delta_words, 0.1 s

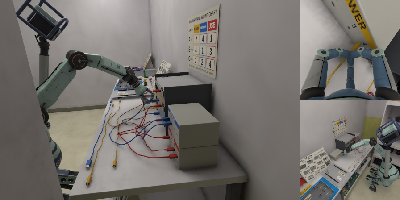R -18 410 1227, 58 82 -1, 40 -29 -87, 1, tips 0 -8 133, 8 4 130, -6 6 133. Base. Camera 448, -2 31 95, 100 6 0

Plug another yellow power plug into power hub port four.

R left 28 up 16 away 2 ccw 1 open 24t500487500i510507503m488505499
